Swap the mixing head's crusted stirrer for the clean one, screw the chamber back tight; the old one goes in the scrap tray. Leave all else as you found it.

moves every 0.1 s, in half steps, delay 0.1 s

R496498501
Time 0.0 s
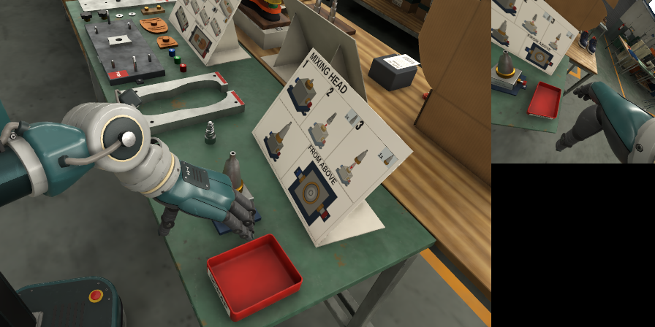C545 R493616332500600500598500521096t515488623i521606624m504606625r487607622l472604602e411559267

hold
Ri501500500r500489501l500498501
R499500503i502500500m501500500r500458494l502476507
Ri502500500m502500500r502437467l506446496
Rm502500500r503450448l507439468
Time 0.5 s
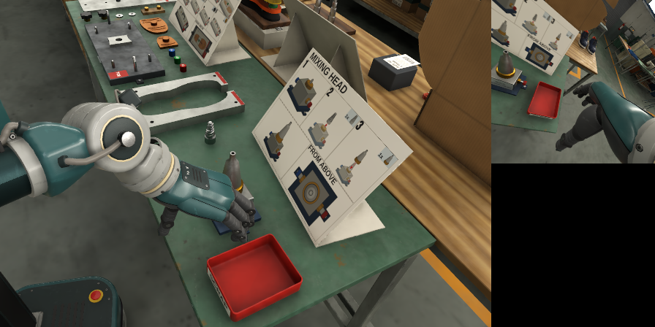C545 R493616332500600500598500521096t515488623i523605624m505606625r487576620l473588608e411559267

Rl505462455
Rl501489465
Rl500500486
Rr500501495l501500495
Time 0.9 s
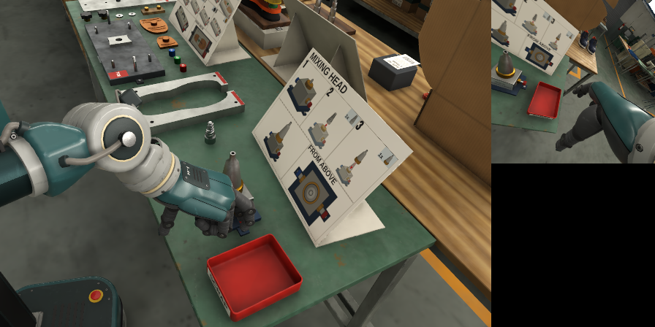C545 R493616332500600500598500521096t515488623i523606624m506606625r490539571l478538564e412559267

R498498501l501501497
R498498494502502499500r500500498l501501499
R501496485504504499500r500500499l500501499
R503494473506506498500
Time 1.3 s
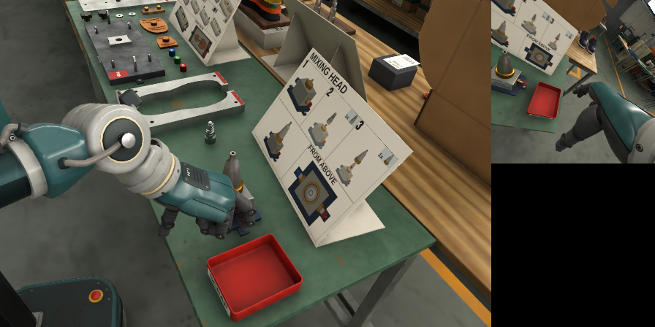C545 R493616332500600501598500520096t515488623i523606624m506606625r490540567l479539561e411560267

R505492462506508498500
R503492454507512497500
R503494447512514498500
R504498443514514497500
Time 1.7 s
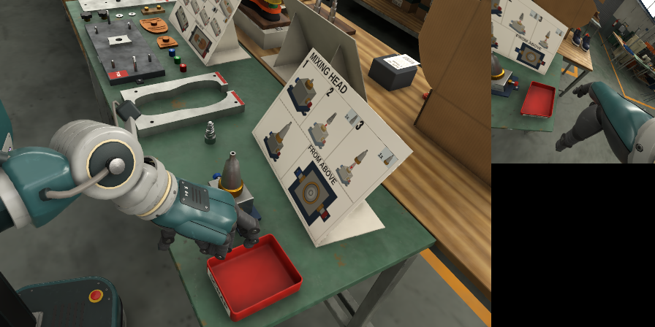C545 R494615323502600506599497514096t515488623i523606624m506606625r490540566l479539560e408565262

R505506442516512498500
R507514446517512500500
R509524451520510501500
R510530464520506503500e504602466
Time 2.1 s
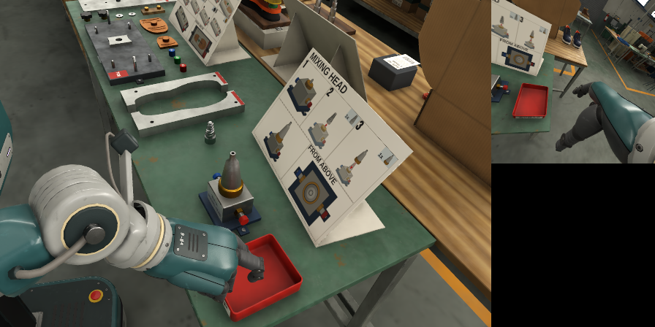C545 R496617312504598518600495504096t515488623i523606624m506606625r490540566l479539560e404579253

R514536480520502503500e518610474
R517542500519500504500e530608484
R522544519519496505500e545608493
R525542542517488506500e558604505
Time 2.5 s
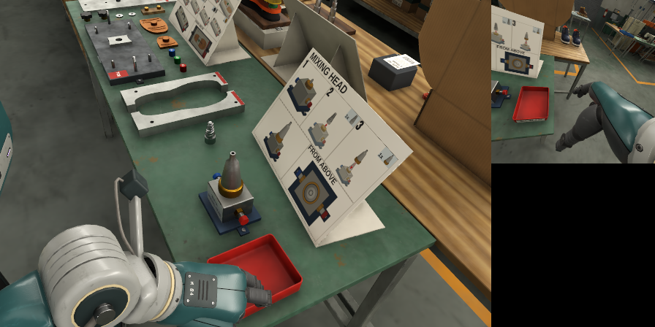C545 R499624309502595532600497502096t515488623i523606624m506606625r490540566l479539560e407600248

R526538563515484505500e571590518
R528532584510480505500e581576531
R527520603505474502500e591560542
R524510617502470499500e598546554
